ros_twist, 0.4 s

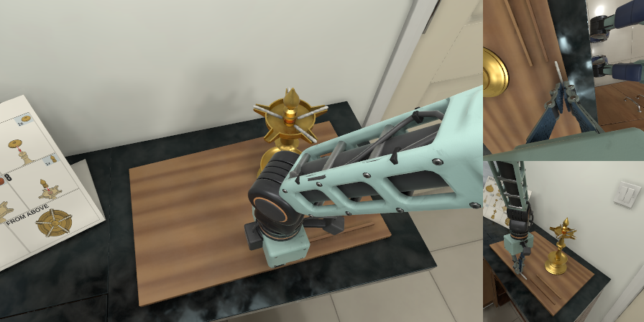R 382 61 40, 0 0 -100, -99 -12 0, 4. Base. Camera 206 119 657, 55 -4 -83, -14 -99 -5

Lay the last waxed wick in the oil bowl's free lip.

twist: {linear: {x: 0.029, y: 0.004, z: 0.222}, angular: {x: 0.20, y: 0.04, z: 0.33}}
gripper: {position: 0.000}
cmd_vel: {linear: {x: 0.000, y: 0.000}, angular: {z: 0.000}}
